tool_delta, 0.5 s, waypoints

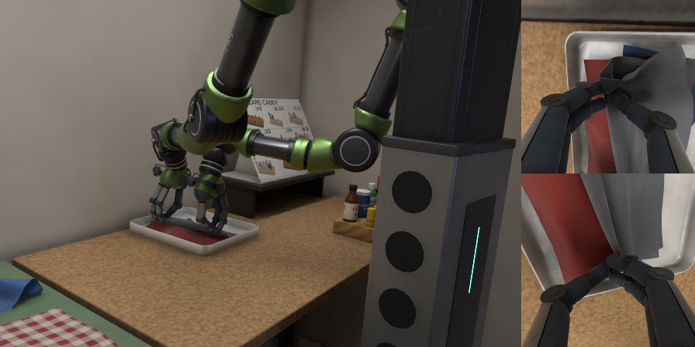R -101 373 1167, 13 98 17, 59 -21 78, 0, tips 0 -7 143, 12 7 145, -12 8 145. L -253 380 1250, -25 96 -15, 58 27 77, 0, tips 0 8 143, 12 -9 145, -12 -9 145. Base. Camera 1226, 1 19 98, 100 -6 0

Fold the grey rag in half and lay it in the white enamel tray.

R500494499500500500524t500485503i500514502m500513501 L500495502500500500525t500514502i500488501m500487501 B500500500
